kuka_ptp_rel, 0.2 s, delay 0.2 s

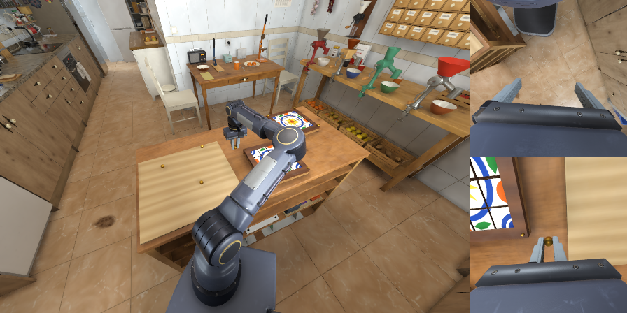R joints -50 -51 -86 80 -65 85 11, 108 -688 83, 1 1 -100, 84 54 1, 17. L joints -22 10 -1 83 -19 94 21, 405 183 324, 0 0 -100, 0 100 0, 110. Torso joints 513. Base. Head -79 47. Camera -14 -80 666, 13 -67 -73, -98 -20 0

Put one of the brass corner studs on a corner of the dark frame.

R: PTP_REL {A1 0.55, A2 -1.13, A3 -0.73, A4 -1.48, A5 -0.59, A6 -0.43, A7 -2.34}
R: GRIP(0.0)
